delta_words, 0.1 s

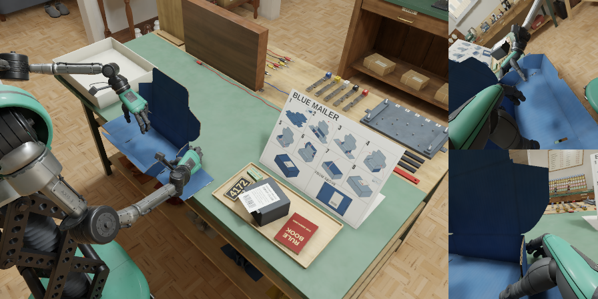R -160 1006 968, -37 63 68, 73 -26 63, 86, tips 27 -5 125, 20 97 127, 4 97 126, -12 95 122, -28 96 106. L -336 931 1064, 0 100 0, -78 1 63, 77, tips 15 -1 124, 24 -93 125, 6 -92 125, -9 -40 66, -21 -39 59. Base. Camera 1847, 0 71 71, 100 0 0

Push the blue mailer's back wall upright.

R right 1t488499500i500501499m500501499r500499500l500499501 L right 1 down 1 away 1 tipaway 0 close 1t500500499i500500500m500500500r500500500l500500499 B500500500
